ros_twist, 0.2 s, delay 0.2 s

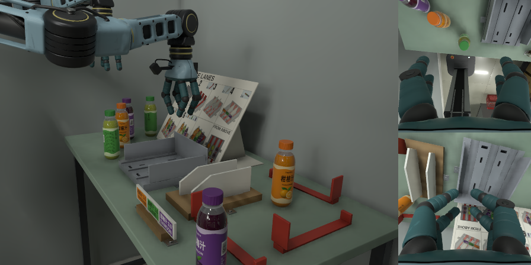R 569 -334 205, 0 0 -100, -10 100 0, 18, tips 19 -17 131, 19 17 131, -19 17 131, -19 -17 131. L 472 -54 307, 0 0 -100, 0 -100 0, 112, tips 19 66 131, 19 -66 131, -19 -66 131, -19 66 131. Base. Camera 82 -1098 397, 56 78 -27, 81 -58 1

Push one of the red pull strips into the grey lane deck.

right_twist: {linear: {x: 0.000, y: 0.000, z: 0.000}, angular: {x: 0.00, y: 0.00, z: 0.00}}
right_gripper: {position: 0.019}
right_thumb: {thumb_x: 0.000, thumb_y: 0.000, thumb_z: 0.000}
right_index: {index_x: 0.000, index_y: 0.000, index_z: 0.000}
right_middle: {middle_x: 0.000, middle_y: 0.000, middle_z: 0.000}
right_ring: {ring_x: 0.000, ring_y: 0.000, ring_z: 0.000}
left_twist: {linear: {x: 0.000, y: 0.000, z: 0.000}, angular: {x: 0.00, y: 0.00, z: 0.00}}
left_gripper: {position: 0.112}
left_thumb: {thumb_x: 0.000, thumb_y: 0.000, thumb_z: 0.000}
left_index: {index_x: 0.000, index_y: 0.000, index_z: 0.000}
left_middle: {middle_x: 0.000, middle_y: 0.000, middle_z: 0.000}
left_ring: {ring_x: 0.000, ring_y: 0.000, ring_z: 0.000}
cmd_vel: {linear: {x: 0.207, y: -0.196}, angular: {z: -0.07}}
